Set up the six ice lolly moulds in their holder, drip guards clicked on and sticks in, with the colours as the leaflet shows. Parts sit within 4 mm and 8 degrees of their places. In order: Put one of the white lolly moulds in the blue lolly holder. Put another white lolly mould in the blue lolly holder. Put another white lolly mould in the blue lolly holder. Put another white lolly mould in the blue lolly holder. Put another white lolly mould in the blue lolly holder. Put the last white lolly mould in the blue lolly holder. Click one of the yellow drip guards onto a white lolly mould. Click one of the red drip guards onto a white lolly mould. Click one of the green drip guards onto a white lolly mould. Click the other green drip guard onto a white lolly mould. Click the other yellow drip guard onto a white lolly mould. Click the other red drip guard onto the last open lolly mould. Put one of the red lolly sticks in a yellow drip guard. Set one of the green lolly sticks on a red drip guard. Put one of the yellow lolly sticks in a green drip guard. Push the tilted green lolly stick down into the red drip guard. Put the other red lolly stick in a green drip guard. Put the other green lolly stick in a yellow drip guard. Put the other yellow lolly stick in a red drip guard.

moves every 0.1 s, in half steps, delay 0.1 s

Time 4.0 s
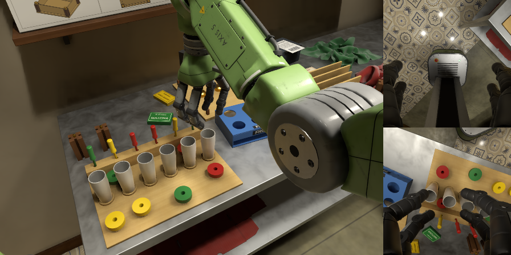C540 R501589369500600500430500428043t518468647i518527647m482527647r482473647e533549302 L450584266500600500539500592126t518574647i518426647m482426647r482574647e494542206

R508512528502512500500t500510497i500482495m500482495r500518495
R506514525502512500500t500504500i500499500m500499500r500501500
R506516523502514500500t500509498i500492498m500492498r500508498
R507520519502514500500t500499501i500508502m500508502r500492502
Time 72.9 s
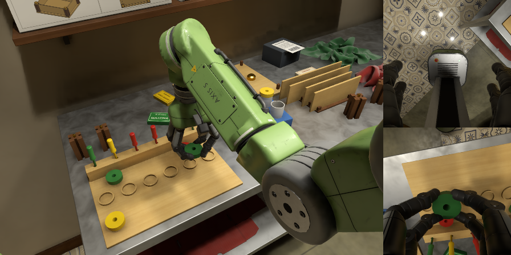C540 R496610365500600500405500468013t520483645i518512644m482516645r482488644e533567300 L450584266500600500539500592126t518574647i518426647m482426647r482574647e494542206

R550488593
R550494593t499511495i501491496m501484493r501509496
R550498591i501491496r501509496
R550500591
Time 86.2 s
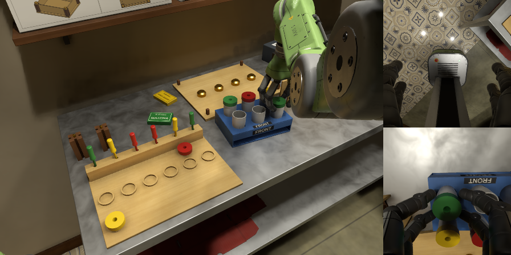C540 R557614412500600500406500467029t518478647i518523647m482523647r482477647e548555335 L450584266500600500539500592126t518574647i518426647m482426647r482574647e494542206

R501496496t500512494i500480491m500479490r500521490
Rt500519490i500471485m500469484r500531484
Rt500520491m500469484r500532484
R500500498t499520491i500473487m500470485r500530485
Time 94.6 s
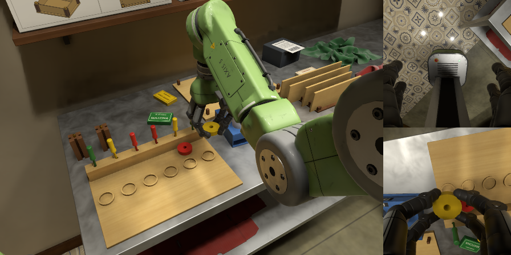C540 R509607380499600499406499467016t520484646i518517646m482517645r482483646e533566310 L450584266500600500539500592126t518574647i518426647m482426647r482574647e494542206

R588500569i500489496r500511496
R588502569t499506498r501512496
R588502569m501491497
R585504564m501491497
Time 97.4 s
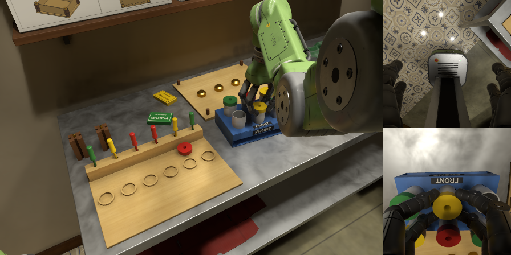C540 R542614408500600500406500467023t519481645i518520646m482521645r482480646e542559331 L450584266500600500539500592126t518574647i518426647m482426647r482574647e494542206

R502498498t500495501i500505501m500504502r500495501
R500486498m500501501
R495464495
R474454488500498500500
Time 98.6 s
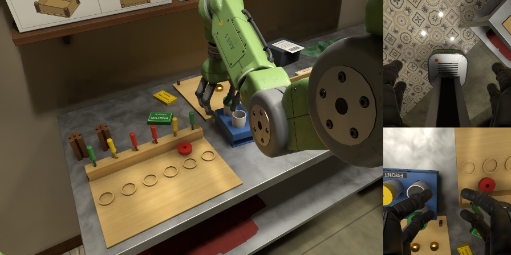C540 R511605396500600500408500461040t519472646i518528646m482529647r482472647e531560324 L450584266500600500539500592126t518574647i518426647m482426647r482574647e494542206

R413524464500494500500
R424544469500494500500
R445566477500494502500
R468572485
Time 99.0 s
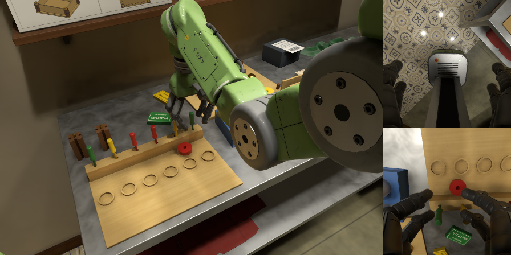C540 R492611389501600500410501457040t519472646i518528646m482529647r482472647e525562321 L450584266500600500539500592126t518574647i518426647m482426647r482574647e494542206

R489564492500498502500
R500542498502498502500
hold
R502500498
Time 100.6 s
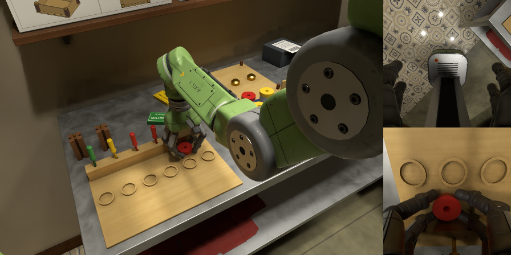C540 R488633387500600500411500454018t519483644i518517644m482520646r482478646e524565319 L450584266500600500539500592126t518574647i518426647m482426647r482574647e494542206

R502470498t499508497i500485494m500476490r500526490
R502440498500502500500t499503499i500493498m500477491r500525490
R508412499500506500500
R519398505500508500500t499503498i500494497m500476490r500527489
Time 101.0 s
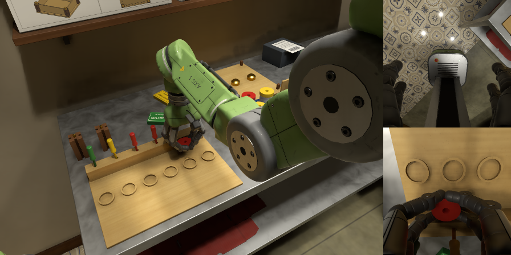C540 R488627387500600500411500455000t519491642i518504640m482519645r482478646e524564319 L450584266500600500539500592126t518574647i518426647m482426647r482574647e494542206

R548412516498508500500t499504498i500493496m500475489
R579436527498508500500
R598462534498508500500t499504498i500494497m500476490r500526489
R607482540498508498500m500477490
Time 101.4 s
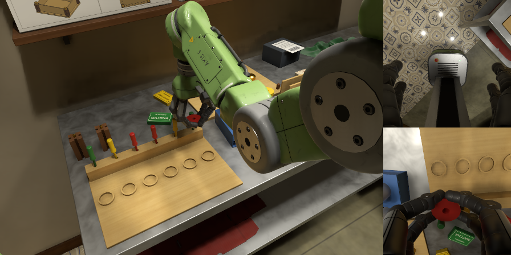C540 R498609391499600501408500460000t519491642i518504640m482519645r482478646e527562321 L450584266500600500539500592126t518574647i518426647m482426647r482574647e494542206

R609496540498508498500
R603504537500506498500m500476490
R583514528502506498500t499502499i500496499m500479492r500523491
R556520517t499501500i500498499m500481493r500521492
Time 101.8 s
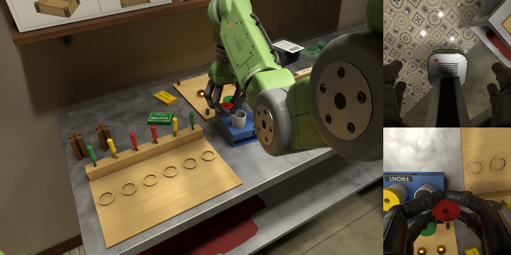C540 R520608399500600500406499465000t519490642i518505640m482520645r482478646e534561325 L450584266500600500539500592126t518574647i518426647m482426647r482574647e494542206

R527514506500502500500t499503499i500495498m500478491r500524490
R508504501t499501500i500497499m500481493r500522492
Rt499500500i500498500m500482493r500520493
R501498496i500499500m500483493
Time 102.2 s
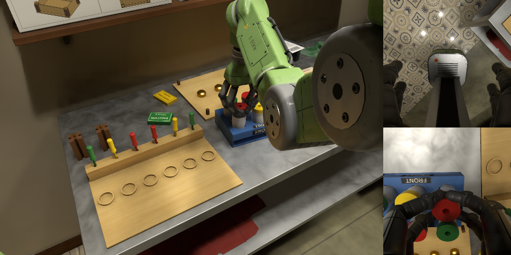C540 R528611402499600500406499467000t519490642i518506640m482520646r482478646e537561327 L450584266500600500539500592126t518574647i518426647m482426647r482574647e494542206

Rm500483494
R503502496r500519493
R503508494t499502499i500496498m500480492r500523491
R501512494t499505498i500492497m500476490r500526489
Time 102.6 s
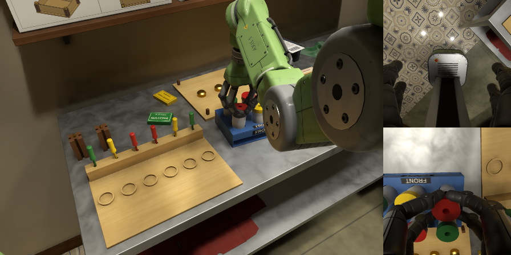C540 R528611402500600500406500467001t519489642i518506641m482520646r482478646e537561326 L450584266500600500539500592126t518574647i518426647m482426647r482574647e494542206

R501514496i500492496m500476489r500527488
R500520498
R500526498t499506497i500491496m500474488r500529487
R501532496t499508496i500487494m500470485r500532485
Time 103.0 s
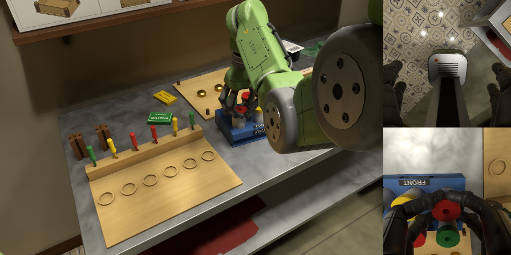C540 R528614402500600500406500467000t519491642i518506640m482520646r482478646e537561326 L450584266500600500539500592126t518574647i518426647m482426647r482574647e494542206

R501536496t499510495i500484492m500468484r500535483
R503538496t499511494i500483491m500466483r500537482
R503538496
hold
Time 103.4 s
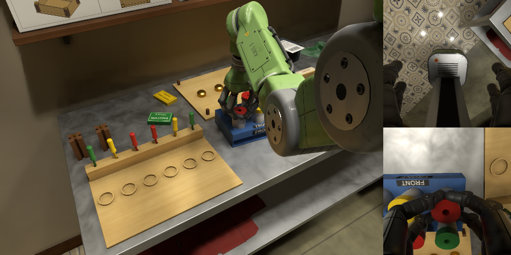C540 R528615402499600502406500467000t519491641i518505639m482519644r482478645e537562326 L450584265500600500539500592126t518574647i518426647m482426647r482574647e494542206

R503536496t499510495i500484492m500467484r500536483
R503520496t499503499i500493498m500476491r500527490
R503502496t499489503i500510505m500495499r500508498
R502496498t499480505i500523507m500509502r500493501
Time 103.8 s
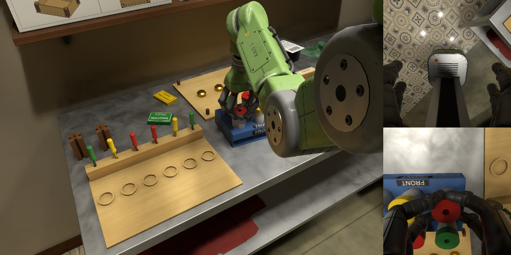C540 R528615402499600502406500467000t519490642i518506640m482520645r482478645e537562325 L450584265500600500539500592126t518574647i518426647m482426647r482574647e494542206

R503494496t499479505i500526506m500511502r500491501
Rt500486503i500526505m500511501r500490502
R501494494t500495501i500512502m500506501r500495501
Rt501500500i500502500m500501500
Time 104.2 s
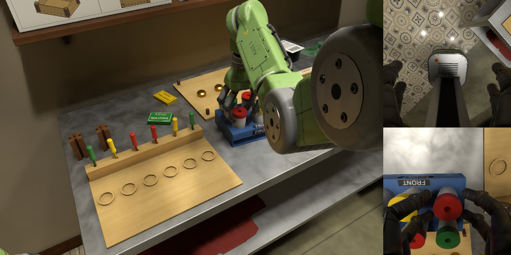C540 R528614402500600500406500467047t518469647i518532647m482531647r482470647e537562326 L450584267500600500539500592126t518574647i518426647m482426647r482574647e494542207

Rt500501500i500497500
Rr500501500
hold
hold
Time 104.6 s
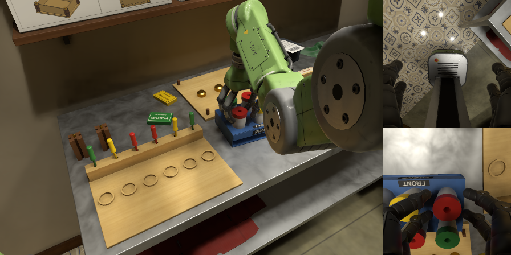C540 R528614402500600500406500467045t518469647i518531647m482531647r482469647e537562326 L450584266500600500539500592126t518574647i518426647m482426647r482574647e494542206

hold
R497472495
R489448494500498500500
R457442493500496500500
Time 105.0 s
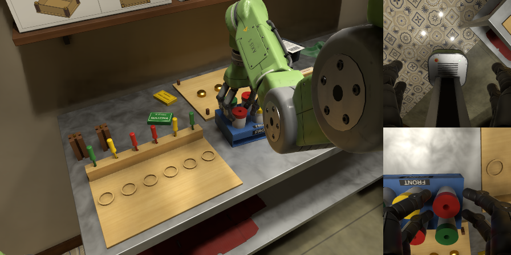C540 R527611401500600500406500467045t518469647i518531647m482531647r482470647e537561326 L450584266500600500539500592126t518574647i518426647m482426647r482574647e494542206

R423452488500494500500t500503500i500496500m500497500r500503500
R403466484500494500500t500506500i500494500m500492500r500505500
R398480481500494500500m500490500r500505500
R395490483500494500500t500506500i500494500m500495500r500505500
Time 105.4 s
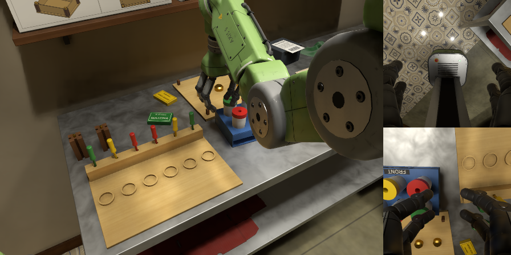C540 R511602399500600500407500463037t518474647i518527647m482526647r482473647e531559327 L450584266500600500539500592126t518574647i518426647m482426647r482574647e494542206

R395494483500494502500t500506500i500494500m500496500r500505500
R398498481500494502500t500502499i500498499r500502499
R398500481500492502500t500506498i500491497m500489497r500509497
R396502481500492500500t500501500i500499500m500499500r500502500
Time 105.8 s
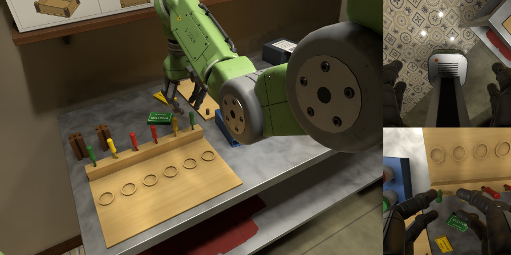C540 R488602396501600500409500459026t518479646i518521646m482521647r482478646e522556328 L450584266500600500539500592126t518574647i518426647m482426647r482574647e494542206

R400502482500494502500t500503499i500496499m500497499r500504499
R419508485502496502500t500498501i500502501m500504501r500498501
R443512489502496502500r500499501
R471508493
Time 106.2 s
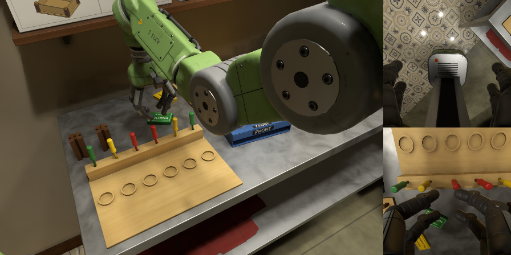C540 R468604393501600500411501455021t518481646i518518646m482518646r482481646e512553330 L450584266500600500539500592126t518574647i518426647m482426647r482574647e494542206

hold
hold
hold
R501518494
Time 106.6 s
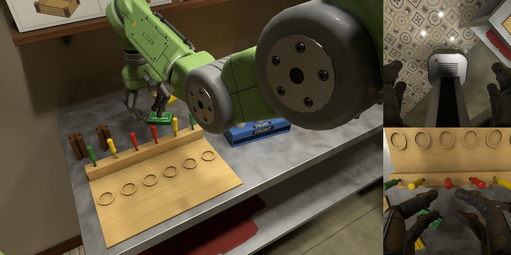C540 R466604393500600500411500454023t518480647i518519646m482520646r482480647e510552330 L450584266500600500539500592126t518574647i518426647m482426647r482574647e494542206

R502538490
R502542490
R501532496t500503500i500498500m500498500r500503500
R500520498t500505500i500496500m500496500r500505500
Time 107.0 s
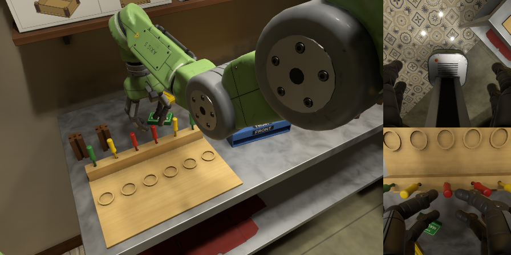C540 R466612392500600500411500454023t518480647i518519646m482520646r482480647e510554329 L450584266500600500539500592126t518574647i518426647m482426647r482574647e494542206

R502508498t500505500r500505500
R503502496t500505500i500496500m500496500r500505500
Rt500505500i500496500m500496500r500505500
Ri500496500m500496500
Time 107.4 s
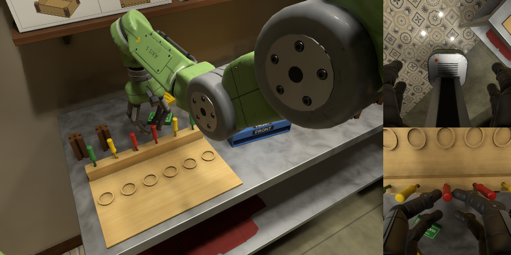C540 R466614392500600500411500454013t518486647i518515646m482515646r482486647e511554329 L450584266500600500539500592126t518574647i518426647m482426647r482574647e494542206

R500494498t500501500i500499500m500499500r500501500
R501472496t500509496i500486494m500488495r500512494
R503446496t500516492i500476488m500479489r500522488
R506418499500502500500t500516492m500480490
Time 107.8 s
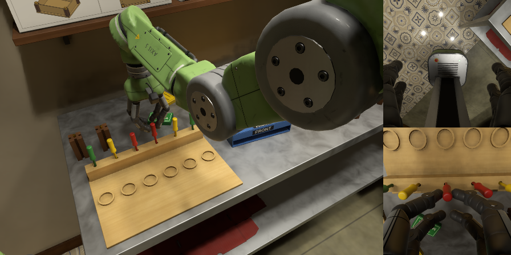C540 R466610392500600500411500454009t518488646i518513646m482508644r482494644e511554329 L450584266500600500539500592126t518574647i518426647m482426647r482574647e494542206

R512402504500504500500i500479490m500486493r500514493
R531402511500504500500t500514493i500480491m500487494r500513494
R553416523498504498500t500514494m500488495
R576440532498504498500i500481492r500512495
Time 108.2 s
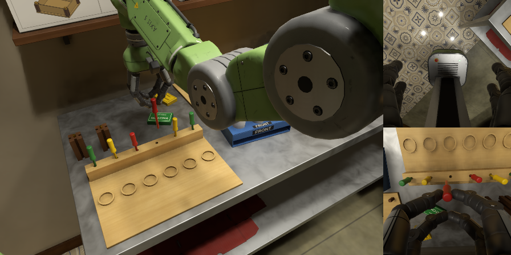C540 R470591394499600501410500456008t518489646i518513646m482506643r482495643e511550331 L450584266500600500539500592126t518574647i518426647m482426647r482574647e494542206

R589462539498504500500t500513494m500488495
R597480542498504500500i500482492m500489495r500511495
R600490545500504498500t500512495i500483493m500490495r500510495
R601496543500504498500t500511496i500484494m500491496r500509496
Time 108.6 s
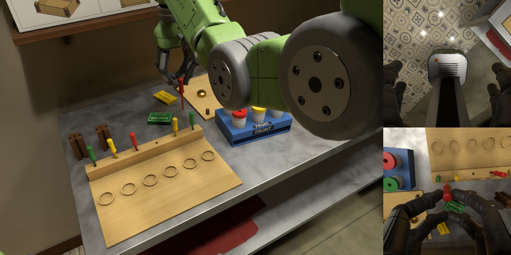C540 R489584403499600500409499459008t518489646i518513646m482507644r482495644e518547335 L450584266500600500539500592126t518574647i518426647m482426647r482574647e494542206

R597498540500504498500t500510496i500485494m500492496r500508496
R597498542500504500500m500493497r500507497
R599496542502504500500t500509496i500487495m500494497r500506497
R599496542502504498500i500488495m500495498r500505498
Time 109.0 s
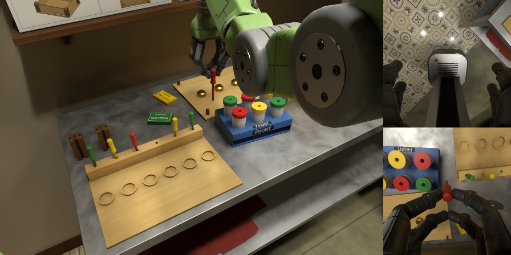C540 R510584412499600500408499462009t518488647i518513646m482507644r482495644e527545340 L450584266500600500539500592126t518574647i518426647m482426647r482574647e494542206

R599498542500504498500t500508497i500489496m500496498r500504498
R599498542500506500500
R599498542e542468529 Le500502502
R597500540502504498500t500507497
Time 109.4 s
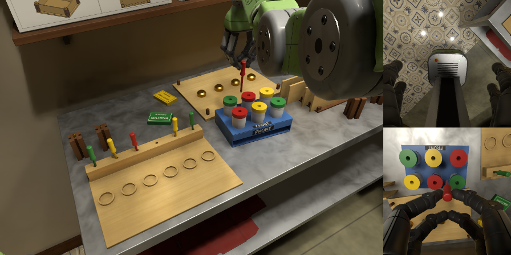C540 R532585422499600499406499465009t518488647i518513646m482507644r482495644e536542347 L450584266500600500539500592126t518574647i518426647m482426647r482574647e494542206

R593504539502504498500i500490496m500497499r500503499
R572514530
R548518518
R523514506
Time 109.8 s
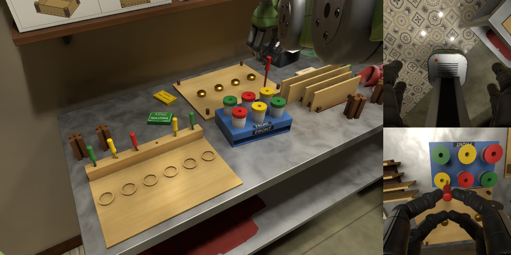C540 R549587430500600499406499467009t518488647i518513646m482508644r482495644e545535353 L450584266500600500539500592126t518574647i518426647m482426647r482574647e494543206

hold
R498498498502502500500
hold
hold
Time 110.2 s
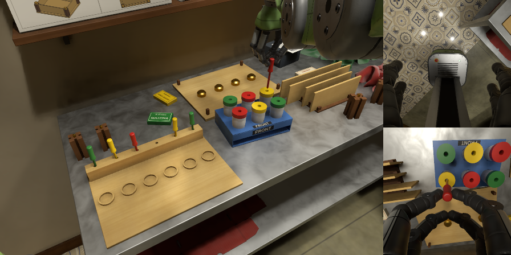C540 R551588431500600500405500468009t518488647i518513646m482508644r482495644e546535354 L450584266500600500539500592126t518574647i518426647m482426647r482574647e494543206

R502502498
R502508500
R502514500
R500516498
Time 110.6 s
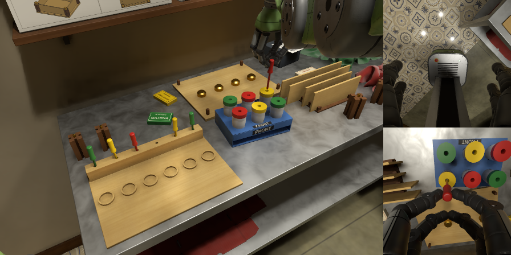C540 R551590431500600500405500468009t518488647i518513646m482508644r482495644e546535354 L450584266500600500539500592126t518574647i518426647m482426647r482574647e494543206

R501510496
hold
hold
R500524498
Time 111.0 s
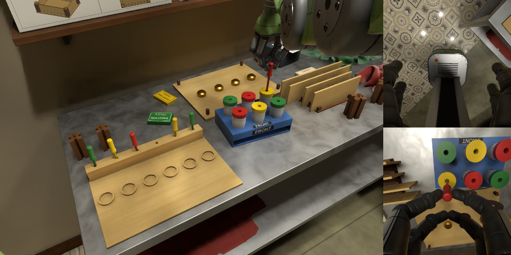C540 R551592431500600500405500468009t518488647i518513646m482508644r482495644e546535354 L450584266500600500539500592126t518574647i518426647m482426647r482574647e494543206

R500548500
R500558498
R500550500t500505498i500493498m500498499r500502499
R500534498t500502499i500498499m500499499r500501499
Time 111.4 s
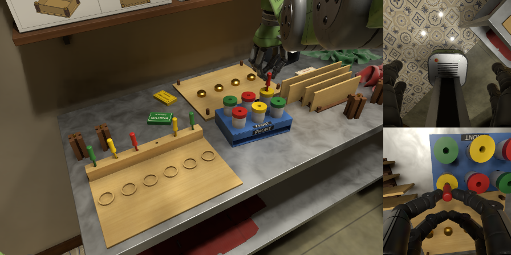C540 R551602431500600499405500468009t518488647i518514646m482508644r482495644e546536354 L450584266500600500539500592126t518574647i518426647m482426647r482574647e494543206

R502514498t500499500i500501500m500501500r500499500
R503506494t500499500i500501500m500501500r500499500
Rt500498500i500501500m500502500r500498500
R501498496t500498500i500502500m500503500r500497500
